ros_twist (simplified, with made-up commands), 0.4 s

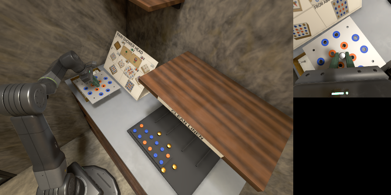R 550 316 89, 35 -28 -90, -61 -79 1, 21. Base. Camera 216 -278 803, 52 32 -79, 63 -77 10

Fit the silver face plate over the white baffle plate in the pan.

twist: {linear: {x: 0.010, y: 0.182, z: -0.004}, angular: {x: 0.00, y: 0.00, z: -0.08}}
gripper: {position: 0.000}
cmd_vel: {linear: {x: 0.000, y: 0.000}, angular: {z: 0.000}}
